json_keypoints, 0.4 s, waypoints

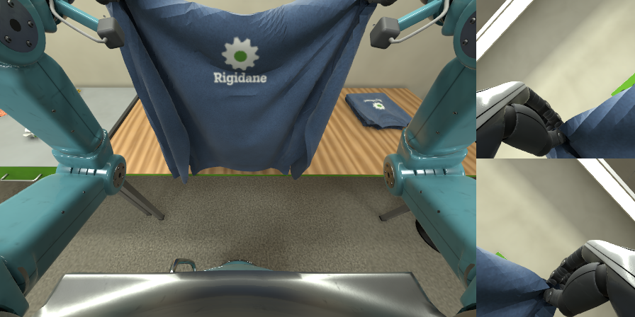R 505 -226 605, 86 0 -51, 51 -1 86, 0, tips 15 43 122, 20 57 125, 3 56 124. L 509 204 604, 86 -1 -51, -51 1 -86, 0, tips 12 -44 122, 20 -55 125, 4 -56 125. Base. Head 0 52. Camera 118 0 639, 62 0 -79, 0 -100 0
{"right": {"points": [401.3, -225.8, 666.0, 499.5, -226.3, 596.2, 509.7, -226.4, 613.4], "thumb": [15.2, 42.7, 122.2], "index": [20.4, 57.2, 125.2], "middle": [3.1, 56.5, 124.5]}, "left": {"points": [406.1, 204.2, 665.3, 504.0, 203.6, 595.1, 514.2, 203.5, 612.3], "thumb": [11.9, -44.4, 122.2], "index": [19.6, -55.4, 125.1], "middle": [4.2, -56.3, 125.4]}, "base": [0.0, 0.0, 0.000], "head": [-0.002, 0.908]}

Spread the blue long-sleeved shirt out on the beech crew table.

{"right": {"points": [393.6, -226.7, 706.7, 498.6, -227.2, 647.7, 507.0, -227.3, 666.2], "thumb": [19.0, 67.0, 109.9], "index": [19.7, 36.7, 115.7], "middle": [4.2, 47.0, 119.6]}, "left": {"points": [399.0, 205.0, 706.2, 503.9, 204.4, 647.2, 512.3, 204.3, 665.4], "thumb": [19.0, -70.2, 109.2], "index": [19.8, -35.4, 115.8], "middle": [4.8, -45.3, 119.9]}}
